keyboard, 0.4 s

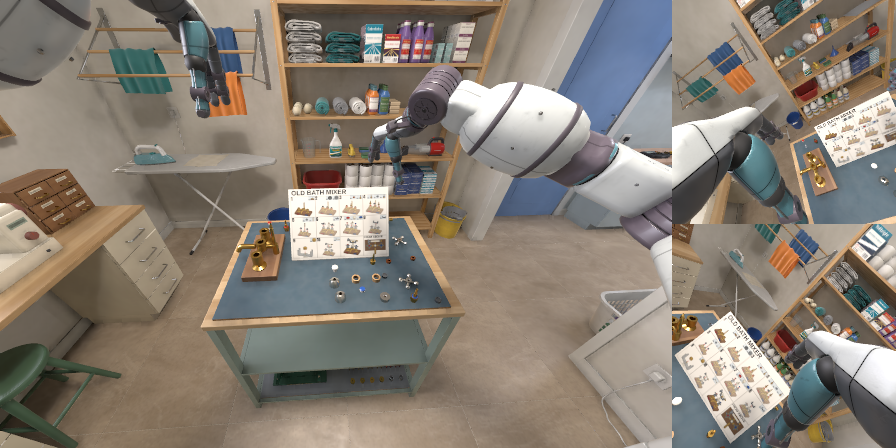R 152 265 658, 9 98 18, -42 -13 90, 119, tips 21 -14 152, 30 130 154, 6 130 154. L -240 65 493, 0 100 0, 18 0 -98, 119, tips 21 14 152, 30 -130 154, 6 -130 154. Base. Camera 707, 0 59 81, 100 0 0

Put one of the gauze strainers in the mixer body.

R> d8 r9 s15 k6 e8 j3
